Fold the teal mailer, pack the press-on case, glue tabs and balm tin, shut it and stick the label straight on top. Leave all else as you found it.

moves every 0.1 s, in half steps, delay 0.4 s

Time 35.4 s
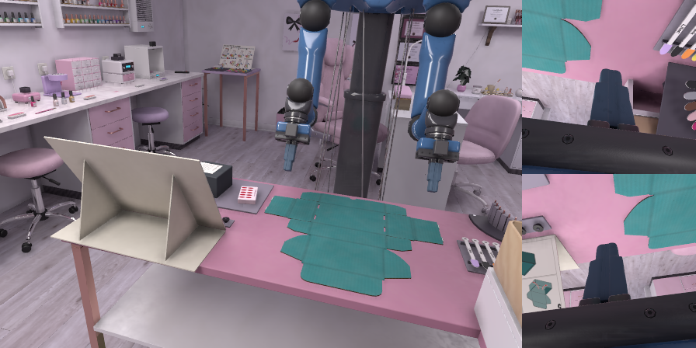C522 R520592487487588454596500472000e542576585 L612592459487588454596500473000e642576555

R543522512493500501540 L479526470498500504540
R589548522485502504540 L458554440499500506540
R604558527484502506540 L451564430499502506540
R603556527482500505540 L452562429497502507540
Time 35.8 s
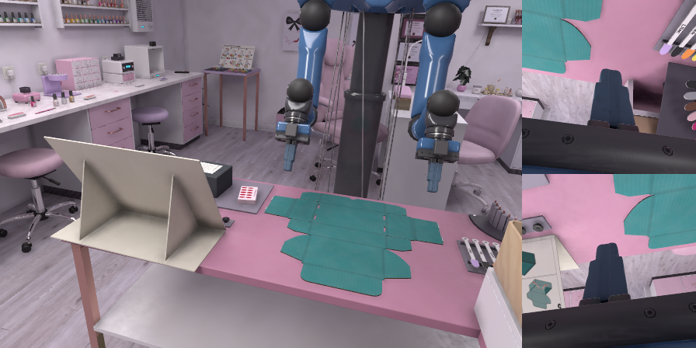C522 R520592487487588454596500472000e542576585 L612592459487588454596500473000e642576555

R600558528482500505540 L452564429497500507531
R602558528483500503540 L451564430497500507500
R600556528483500503540 L455562436497502505500
R598556527485500504540 L461562446497502505500
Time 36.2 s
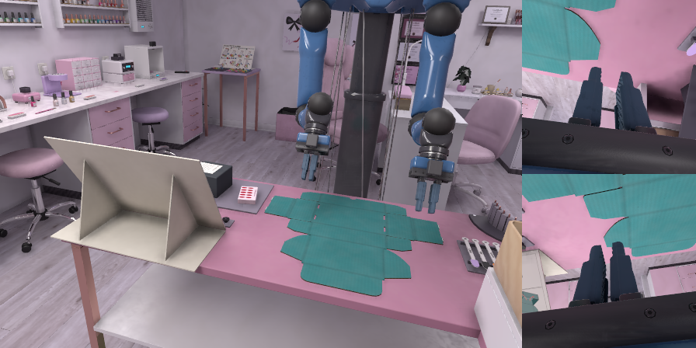C522 R538602491483582445596501471017e547579597 L603604447483587453596503472026e639573549

R588554524485500504500 L473558463
R573552519488500503500 L484552477498500504500
R545546513 L494534490
R522540506498498499500 L498520499
